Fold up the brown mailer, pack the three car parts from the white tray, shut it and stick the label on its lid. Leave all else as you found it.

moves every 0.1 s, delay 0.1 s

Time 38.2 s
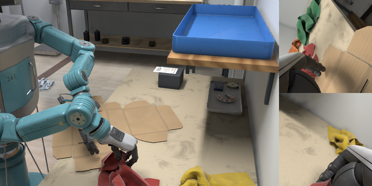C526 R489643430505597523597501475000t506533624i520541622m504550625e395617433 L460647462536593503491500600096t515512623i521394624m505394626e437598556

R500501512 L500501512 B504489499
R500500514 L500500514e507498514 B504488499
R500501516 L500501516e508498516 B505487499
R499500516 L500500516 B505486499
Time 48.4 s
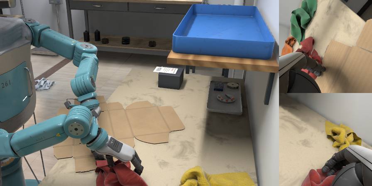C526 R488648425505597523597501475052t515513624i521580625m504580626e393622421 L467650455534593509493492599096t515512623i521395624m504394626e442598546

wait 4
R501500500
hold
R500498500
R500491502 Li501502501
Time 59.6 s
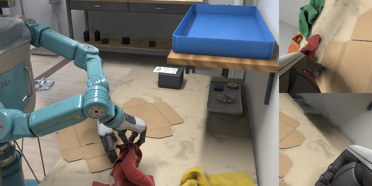C526 R493636441494597522598502521000t512536623i520539621m504548626e406610427 L477652458533594500495502600096t514514622i521392623m504393625e442601550

Li504513504
Lt507495502
Li504514504m504507502
Lt507495502i504515505m503507502
R502498499 Lt507494502i504516505
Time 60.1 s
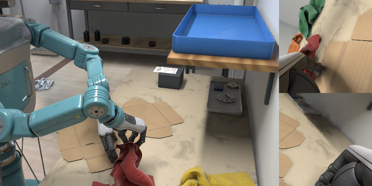C526 R493636441494597522598502521000t512536623i520539621m504548626e406610427 L478652458533594500495502600096t515514622i521391623m505392625e442601550

R501495499 Lt507493502i503516505m503508502
R501492499 Li503516505
R501488498 Lt507492503i503516505
R501489498 Lt507491503i503517505
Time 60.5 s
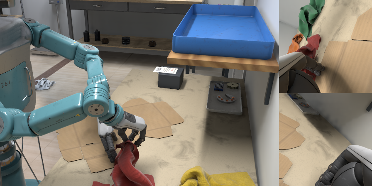C526 R493634441494597522598502521000t511536623i520539621m504548626e406610427 L478652458533594500495502600096t515514622i521392623m505393625e442601550

R501492499 Lt507490503
R501492499 Lt508490503
R501491499 Lt508489503i503517505
R501491499 Li503518505m502508502
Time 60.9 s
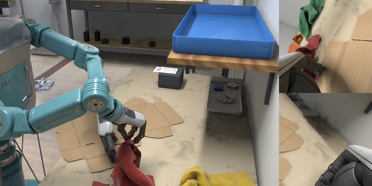C526 R493630441494597522598502521000t511536623i520539621m504549627e406608426 L478652458533594500495502600096t515514622i521393624m505393625e442601550

R501495499 Lt508488503m502509501
R501505499t507523490
Li503519505
Lt508489503
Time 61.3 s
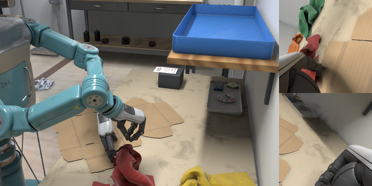C526 R493628441494597522598502521000t511538623i520539621m504545625e407607426 L478652458533594500495502600096t515514622i521393624m505393625e442601550

Ri499493495m501496495
Lt508490503i503520505
R503503499 Lt508491502
R503504499t506515495i499496498m499496498 Lt508492502i503521505
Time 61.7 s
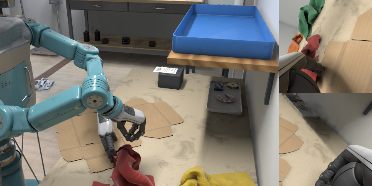C526 R493629441494597522598502521000t511539622i520541622m505547624e407607426 L478652458533594500495502600096t515513622i521393624m505394625e442601550

Rt504506498i500501500m499499499 Lm501507502
Rt504498501i502506503m499502501 Lt508493502
Rt503497500i503506502 Lt508494501i503522505
Lm501506501
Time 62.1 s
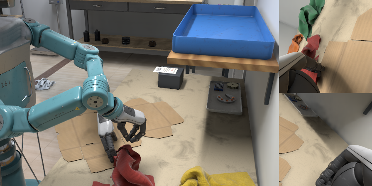C526 R493629441494597522598502521000t512537623i521547624m504549624e407607426 L477652458533594500495502600096t515514622i521393624m505395626e442601550

Rt502503499i500498499m500499500 Lt508494501
Rt502515495i499491496m500495498 Lt509495501i503523505m501506501
Rt504523490i498485492m501492495
Rt500496502i500505502m500503501 Lt509495501m501505501
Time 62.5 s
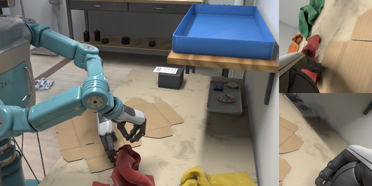C526 R493629441494597522598502521000t514540622i523546624m504547624e407607426 L477652458533594500495502600096t515513622i521393624m505395626e442601550

Rt500496503 Li503524505
Lm500505501
Rt501501501
Rt501497500i500509500m500509500 Lm500504501
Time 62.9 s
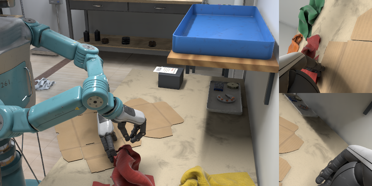C526 R493629441494597522598502521000t514537624i522551626m504551625e407607426 L477652458533594500495502600096t515513622i521393624m504395626e442601550

Rt501491500i500514500m500515500 Li503525506
Rt501485500i499518500m500519501
Rt500483500i499517500m500518500
Rt500482500i499518500m500517500 Li503524505
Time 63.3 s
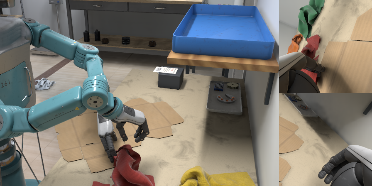C526 R493629441494597522598502521025t515527624i522567626m504567626e407607426 L477652458533594500495501600096t515513622i521394624m504395626e442601550

Rt500482500i500518500m500516500 Lm501503501
Rt500483500i500517499m500517500 Lt508494502m501502501
Lt508494501
Lm501502500
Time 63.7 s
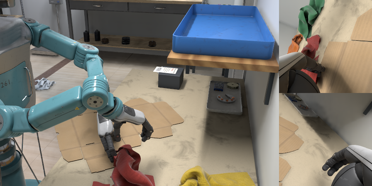C526 R493629441494597522598502521068t515506624i521589625m504588626e407607426 L477652458533594500495502600096t515513622i521394624m504395626e442601550

Ri500502500m500502500 Lt507494501
Li504525505m501501500
hold
R503504499 Lt506494501
R505509497 Li504526505m500501500
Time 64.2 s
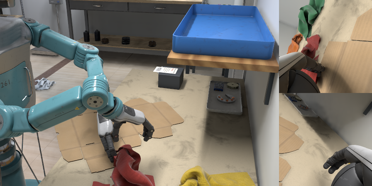C526 R493629441494597522598502521075t515502624i521592625m504592626e407607426 L477652458533594500495501600096t515513622i521393624m504394625e442601550

R506513496
R506515495 Li504527505
R506517496
R504519497 Lt506495501
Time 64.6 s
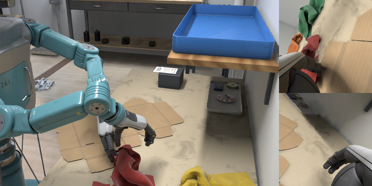C526 R494634440493597522598502521075t515502624i521592625m504592626e407607427 L477652458533594500495501600096t514513622i521393624m504395625e442601550

R503521498 Li504528505m500500501
R503521499 Lm500499500
R503522499
R502523499 Lt505494502i504529506
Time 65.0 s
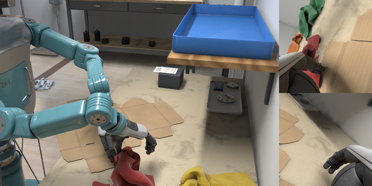C526 R495641439494597522598502521075t515502624i521592625m504592626e406610428 L477652458533594500495502600096t514513622i521393624m504395626e442601550

R502522499 Lm500498500
R502522499 Lm500499500
R502518499
R502510499
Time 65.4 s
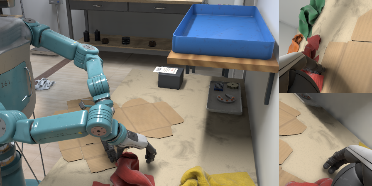C526 R495650439493597522598502521075t515502624i521592625m504592626e405612429 L477652457533594500495502600096t514514622i521395624m504393625e442601550

hold
Rt500501500
Li505526505
hold
Li505526504
Lt505493501i505525504
Li505523504
Rt499501501 Lt505494501
Li506521504
Li506520504
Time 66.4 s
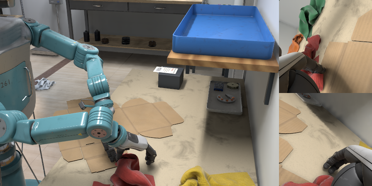C526 R495650439493597522598502521076t515501624i521592625m504592626e405613429 L477652458533594500495502600096t514513622i521396625m504394625e442601550

Rt499504500i500495500m500496500 Li506519504
Rt500503500i500494500m500495500 Li506518504
Ri500494500m500495500 Li506517504
Rt500504500i500494500m500495500 Li506516503
Ri500494500m500495500 Li507515503
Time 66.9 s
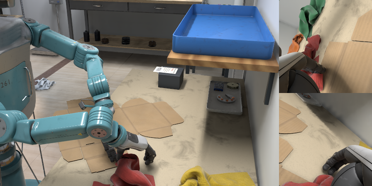C526 R495650439493597522598502521069t516503625i521587625m504588626e405613429 L477652458533594500495502600096t514513622i521396625m504393625e442601550

Ri500494500m500495500
Rt499504500i500495500m500495500 Li507514503
Rt499505500i500495500m500495500 Li507513503
Ri500495500m500495500 Li507512503
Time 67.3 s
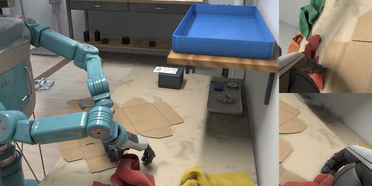C526 R495651439493597522598502521061t516505625i521579625m504582626e405613429 L477652458533595500494502600096t515512622i521396625m504393625e442601550

Rt500505500i500495500m500494500 Li507512503
Rt500505500i500495500m500494500 Li507511503
Rt500505500i500495500m500494500 Li507511502
Rt500506500i500496500m500494500 Li507510502
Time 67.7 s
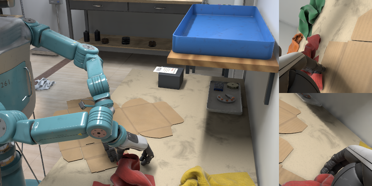C526 R495651439493597522598502521052t515507624i521573625m504575626e405613429 L477652458533595500494502600096t515512622i521395624m504393625e442601550

Rt500506500i500496500m500494500
Rt500506500i500496500m500494500 Li507509502
Rt500507500i500496500m500494500
Rt500507500i500495500m500494500 Li507508502
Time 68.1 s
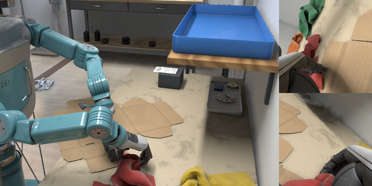C526 R495651439493597522598502521043t515509624i521568625m504567626e405613429 L477652458533595501494501600096t515511622i521394624m504393625e442601550

Rt500507500i500495500m500494500 Li507508502m500501500
Rt500507500i500495500m500494500 Li507507502
Rt500502500i500495500m500494500
Ri500495500m500494500 Li508507502
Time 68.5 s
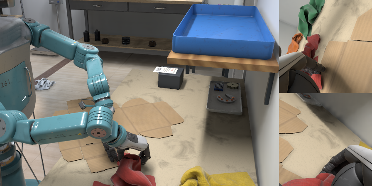C526 R495650439493597522598502521034t515512624i521562625m504560626e405613429 L477652458533595501494501600096t515511622i521394624m504393625e442601550

Ri500495500m500494499 Li508506501
Ri500495500m500494499
Ri500495500m500494500
Ri500494500m500495500 Li507505501
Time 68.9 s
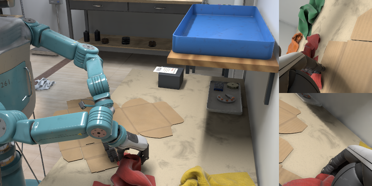C526 R495650439493597522598502521028t515512624i521557626m504553625e405613429 L477652458533595501494501600096t515511622i522393624m504393625e442601550

Ri500494500m500496500 Lm500502500
Ri500493499
Rt500511499i500496498m500498499
Rt501523497i499490495m501495497 Li507505501
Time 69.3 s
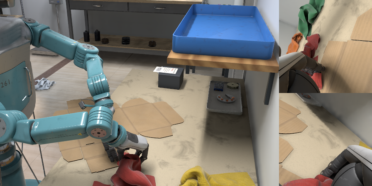C526 R495650439493597522598502521023t515511624i521551626m504547625e405613429 L477652458533595501494501600096t515511622i521393624m504394625e442601550

Rt502532494i498484493m501492496 Li507504501
Rt502532491i498482491m501491495 Lm500501501
R502505499501500500500t502528492i498482491
Rt502524492i498483491
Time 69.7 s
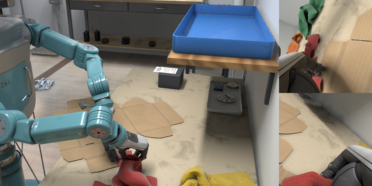C526 R495650439493597521598502521002t515528623i520546624m505542623e405613429 L477652458533594501494501600096t515510622i521393623m504394625e442601550

Rt503525492 Li507504501
R503505499 Li507503501
Rt502525492
hold
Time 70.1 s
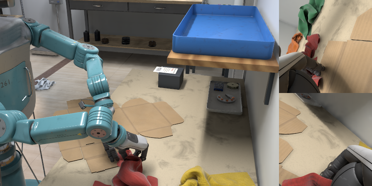C526 R495650439494597522598502521000t516529623i521546624m504542623e405613429 L477652458533594501494501600096t515510622i521393623m504394625e442601550

Rt502526491
Li507503500
hold
R502503499 Li507502500
R502499500
R502495500 Li507502500
R502491499 Li507502500
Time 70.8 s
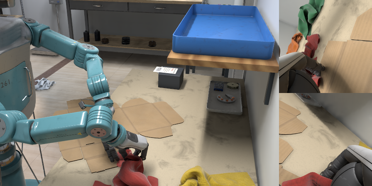C526 R495650439493597522598502521000t516530623i521547624m504543623e405613429 L477652458533594501494501600096t515510622i522392623m504394625e442601550

R502489499 Li507502500
R502487499i497481490m501495497 Li507502500
R502485499
R501484499 Li507501500
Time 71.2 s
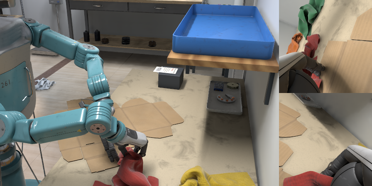C526 R494646440493597522598502521000t517531623i521547625m505543624e405613428 L477652458533594501494501600096t515510622i522392623m504394625e442601550

R502485498
R501481498
R501481498t501524491
R501483498
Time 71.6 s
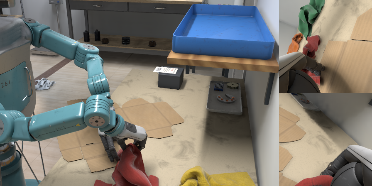C526 R494641440494597522598502521000t517531623i521547624m507545625e405612427 L477652458533594500495502600096t515510622i522392623m504393625e443601550

R502482498 Li506501500
R501483499 Lm500502502
R501489499
hold
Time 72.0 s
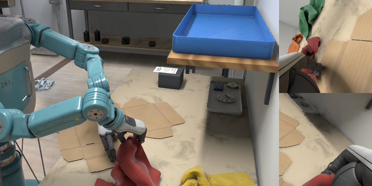C526 R493636440494597522598502521000t516532623i521546624m507545624e405610427 L477652458533594500495502600096t515510622i522392623m504393625e442601550

hold
Lm501503502
Li505502500
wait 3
Li505501500
hold
hold
Li504501500
R501494499 L501527507510499502500m501504502
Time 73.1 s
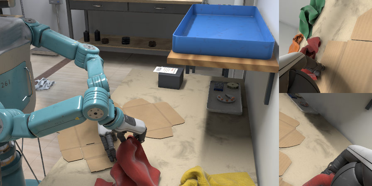C526 R493636439494597522598501521000t516532623i521546624m507545624e405610427 L477652458533594500495502600096t515510622i522392623m504393625e443601551

R501492499 L501529508515499502500
R502490498 L501530509518499502500
R502489497 L501530510i504502500
R502492498
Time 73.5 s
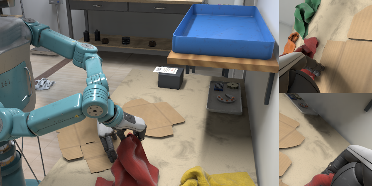C526 R493634440495597522598501521000t516531623i521546624m507545625e406609426 L477651458533594506495495600096t515509622i521391623m503393625e442599547

R502501499500500500500 L502502499500500500500t502495502i505504500m502510502
Lt499496502m502511502
Lt497500502i503506500
Li501504501m499499499
